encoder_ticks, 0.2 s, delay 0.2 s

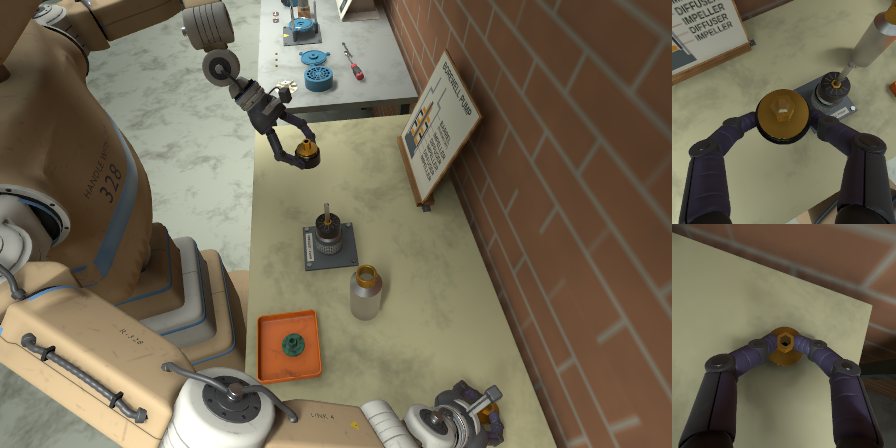R joints 84 51 -129 52 -1 13 -163, 605 -523 711, 69 11 -71, 15 -99 0, 11, tips 0 -13 146, 0 15 147. L joints 98 22 -90 117 -65 -30 -129, 451 32 874, 52 -42 -75, -62 -78 0, 46, tips 0 31 145, 0 -32 146. Torso joints 379. Base. Camera 330 -599 1443, 17 59 -79, 95 -31 -3
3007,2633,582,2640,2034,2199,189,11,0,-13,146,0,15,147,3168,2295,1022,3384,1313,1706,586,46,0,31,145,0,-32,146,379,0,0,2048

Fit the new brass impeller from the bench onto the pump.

3019,2639,580,2655,2027,2194,187,0,0,19,126,0,-31,113,3168,2295,1023,3385,1312,1706,587,32,0,-4,131,0,18,121,379,0,0,2048
